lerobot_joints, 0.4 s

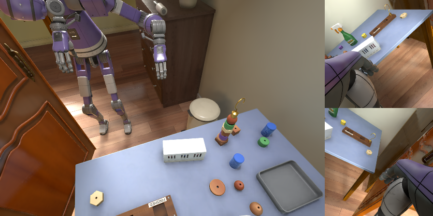R joints 128 7 -105 126 -112 86 -58, 349 69 317, 0 0 -100, 100 0 0, 96, tips 15 -12 123, 21 106 124, 4 106 125, -13 107 122. L joints -20 45 47 117 64 -69 -9, 309 479 196, 0 0 -100, -100 0 0, 96, tips 15 12 123, 21 -106 124, 4 -106 125, -13 -107 122. Torso joints 500. Base. Camera 1057 427 747, -65 6 -76, 11 99 -2
{"right_j1.pos": 127.9, "right_j2.pos": 7.1, "right_j3.pos": -104.5, "right_j4.pos": 126.4, "right_j5.pos": -111.9, "right_j6.pos": 86.2, "right_j7.pos": -58.0, "right_grip.pos": 100, "right_thumb_x.pos": 14.9, "right_thumb_y.pos": -12.0, "right_thumb_z.pos": 123.1, "right_index_x.pos": 21.1, "right_index_y.pos": 105.6, "right_index_z.pos": 124.2, "right_middle_x.pos": 3.9, "right_middle_y.pos": 106.3, "right_middle_z.pos": 125.3, "right_ring_x.pos": -12.5, "right_ring_y.pos": 106.7, "right_ring_z.pos": 121.6, "left_j1.pos": -20.2, "left_j2.pos": 45.0, "left_j3.pos": 47.3, "left_j4.pos": 117.2, "left_j5.pos": 64.1, "left_j6.pos": -69.4, "left_j7.pos": -8.6, "left_grip.pos": 100, "left_thumb_x.pos": 15.0, "left_thumb_y.pos": 12.0, "left_thumb_z.pos": 123.1, "left_index_x.pos": 21.1, "left_index_y.pos": -105.6, "left_index_z.pos": 124.2, "left_middle_x.pos": 4.0, "left_middle_y.pos": -106.2, "left_middle_z.pos": 125.3, "left_ring_x.pos": -12.6, "left_ring_y.pos": -106.9, "left_ring_z.pos": 121.5, "t1.pos": 500.2, "forward.pos": 0.0, "left.pos": 0.0, "turn_left.pos": 0.0}

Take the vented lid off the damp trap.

{"right_j1.pos": 128.0, "right_j2.pos": 7.0, "right_j3.pos": -104.5, "right_j4.pos": 126.5, "right_j5.pos": -111.9, "right_j6.pos": 86.3, "right_j7.pos": -58.0, "right_grip.pos": 100, "right_thumb_x.pos": 14.9, "right_thumb_y.pos": -12.0, "right_thumb_z.pos": 123.1, "right_index_x.pos": 21.1, "right_index_y.pos": 105.6, "right_index_z.pos": 124.2, "right_middle_x.pos": 3.9, "right_middle_y.pos": 106.3, "right_middle_z.pos": 125.3, "right_ring_x.pos": -12.6, "right_ring_y.pos": 106.7, "right_ring_z.pos": 121.6, "left_j1.pos": -20.2, "left_j2.pos": 45.0, "left_j3.pos": 47.5, "left_j4.pos": 117.2, "left_j5.pos": 64.2, "left_j6.pos": -69.4, "left_j7.pos": -8.6, "left_grip.pos": 100, "left_thumb_x.pos": 15.0, "left_thumb_y.pos": 12.0, "left_thumb_z.pos": 123.1, "left_index_x.pos": 21.1, "left_index_y.pos": -105.6, "left_index_z.pos": 124.2, "left_middle_x.pos": 4.0, "left_middle_y.pos": -106.2, "left_middle_z.pos": 125.3, "left_ring_x.pos": -12.6, "left_ring_y.pos": -106.9, "left_ring_z.pos": 121.5, "t1.pos": 500.2, "forward.pos": 4.8, "left.pos": 61.6, "turn_left.pos": 0.0}
